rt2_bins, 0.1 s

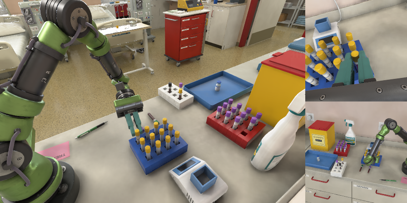R 298 16 84, -16 -90 -40, -98 17 0, 14. Camera 184 -331 477, 37 70 -61, 86 -50 -5

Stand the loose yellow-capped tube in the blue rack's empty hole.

0 128 128 128 128 128 128 225
